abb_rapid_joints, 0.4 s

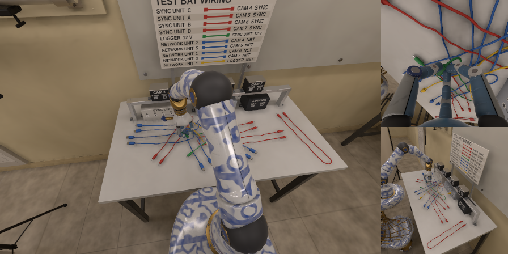R joints -13 39 2 93 -6 58 58, 518 96 867, -13 -11 -99, 76 -65 -3, 6, tips 0 -12 145, 9 8 142, -4 9 143. Torso joints 504. Base. Head -8 50. Camera 16 140 1524, 64 -9 -77, -14 -99 0
MoveAbsJ [-12.8,39.1,1.8,92.5,-6.1,57.5,58.2], vmax, fine, tool0;
g_MoveTo 6.4;
Set_thumb [0.0,-12.0,145.3];
Set_index [8.7,8.2,141.8];
Set_middle [-4.0,8.8,143.4];
Set_torso [504.0];
Set_base [0.0,0.0,0.0];
Set_head [-8.0,50.0];

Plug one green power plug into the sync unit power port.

MoveAbsJ [-11.8,40.0,6.1,90.8,-15.0,56.9,36.2], vmax, fine, tool0;
g_MoveTo 0.0;
Set_thumb [0.0,7.1,134.2];
Set_index [-4.4,-2.3,132.5];
Set_middle [12.4,-7.8,128.4];
